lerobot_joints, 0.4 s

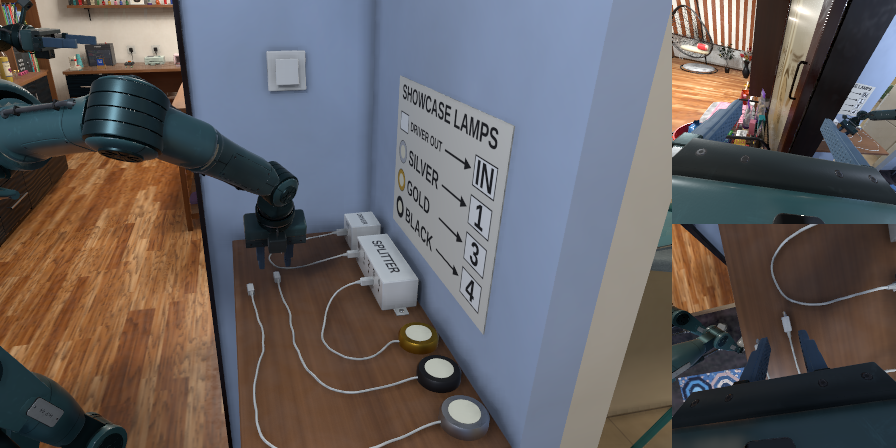R joints 31 106 -62 101 -57 43 -57, 341 -516 921, 31 25 -92, 61 -79 -1, 40. L joints 59 44 -23 101 -76 55 -22, 539 145 1296, 46 -88 -7, -89 -46 1, 110. Torso joints 430. Base. Camera -399 -995 1400, 82 38 -42, 42 -91 0
{"right_j1.pos": 30.6, "right_j2.pos": 106.2, "right_j3.pos": -62.5, "right_j4.pos": 101.2, "right_j5.pos": -56.7, "right_j6.pos": 42.5, "right_j7.pos": -56.9, "right_grip.pos": 37, "left_j1.pos": 58.8, "left_j2.pos": 43.8, "left_j3.pos": -22.7, "left_j4.pos": 101.0, "left_j5.pos": -76.3, "left_j6.pos": 54.9, "left_j7.pos": -22.4, "left_grip.pos": 100, "t1.pos": 429.7, "forward.pos": 0.0, "left.pos": 0.0, "turn_left.pos": 0.0}

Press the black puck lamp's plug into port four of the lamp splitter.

{"right_j1.pos": 29.7, "right_j2.pos": 103.6, "right_j3.pos": -62.0, "right_j4.pos": 99.6, "right_j5.pos": -58.3, "right_j6.pos": 41.9, "right_j7.pos": -56.7, "right_grip.pos": 30, "left_j1.pos": 58.9, "left_j2.pos": 43.7, "left_j3.pos": -22.8, "left_j4.pos": 100.9, "left_j5.pos": -76.4, "left_j6.pos": 54.9, "left_j7.pos": -22.4, "left_grip.pos": 100, "t1.pos": 429.7, "forward.pos": -0.1, "left.pos": -0.1, "turn_left.pos": 0.0}
